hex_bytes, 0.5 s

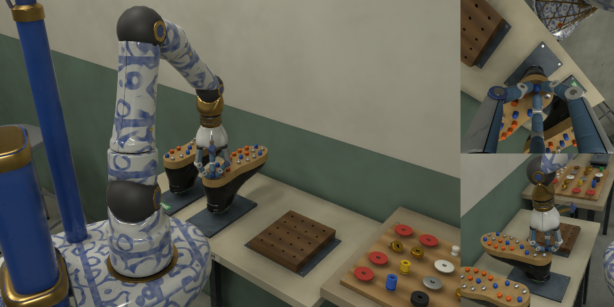R -66 685 1182, -1 100 -1, -89 0 45, 16, tips 0 -16 146, 14 8 146, -13 8 146. Base. Camera 862, -1 47 88, 100 2 0

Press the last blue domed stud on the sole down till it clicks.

8008027B3800800800E3E8008097FF7EB7F47FF8167F6801800800800
